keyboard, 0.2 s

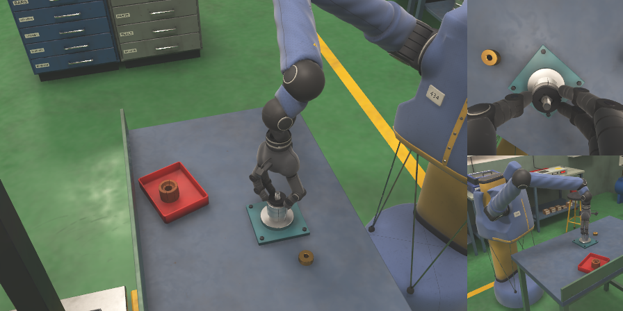R 72 926 893, 0 100 1, -77 0 64, 41, tips 0 -32 176, 15 31 178, -15 31 178. Base. Camera 1886, -3 66 75, 100 5 0

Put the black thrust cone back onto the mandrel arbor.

> z3 index 0 1 0
